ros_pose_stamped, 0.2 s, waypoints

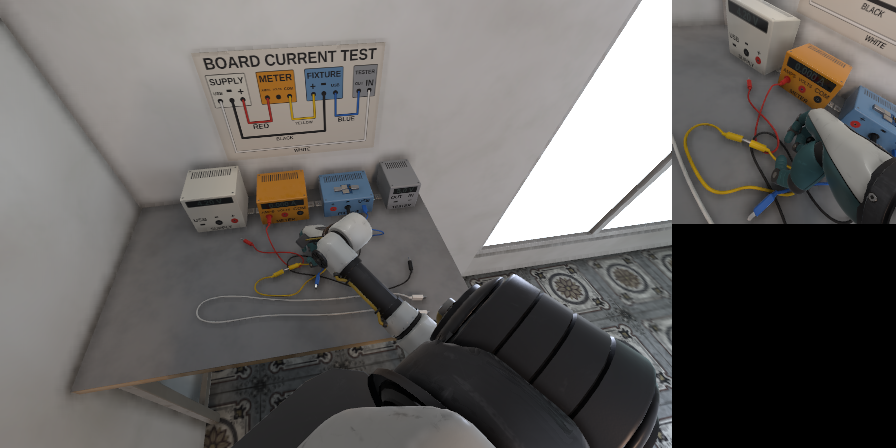R 449 -283 29, 8 31 -95, 97 -25 0, 11, tips 17 28 107, 17 65 107, 6 43 74, -10 40 66, -22 39 60. Base. Head -40 49. Camera 51 -56 685, 50 -42 -75, -64 -77 0
pose: {position: {x: 0.4493, y: -0.2829, z: 0.0294}, orientation: {x: -0.780, y: -0.604, z: -0.130, w: 0.100}}
gripper: {position: 0.0112}
thumb: {thumb_x: 0.0175, thumb_y: 0.0283, thumb_z: 0.1069}
index: {index_x: 0.0175, index_y: 0.0655, index_z: 0.1074}
middle: {middle_x: 0.0063, middle_y: 0.0434, middle_z: 0.0743}
ring: {ring_x: -0.0095, ring_y: 0.0402, ring_z: 0.0660}
little: {little_x: -0.0215, little_y: 0.0391, little_z: 0.0599}
base: {forward: 0.0000, left: 0.0000, turn_left: 0.000}
head: {pan: -0.699, tilt: 0.848}

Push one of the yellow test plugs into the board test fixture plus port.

pose: {position: {x: 0.4568, y: -0.2558, z: 0.0198}, orientation: {x: -0.773, y: -0.613, z: -0.129, w: 0.102}}
gripper: {position: 0.0116}
thumb: {thumb_x: 0.0175, thumb_y: 0.0284, thumb_z: 0.1068}
index: {index_x: 0.0169, index_y: 0.0655, index_z: 0.1073}
middle: {middle_x: 0.0063, middle_y: 0.0431, middle_z: 0.0748}
ring: {ring_x: -0.0095, ring_y: 0.0402, ring_z: 0.0661}
little: {little_x: -0.0205, little_y: 0.0390, little_z: 0.0593}
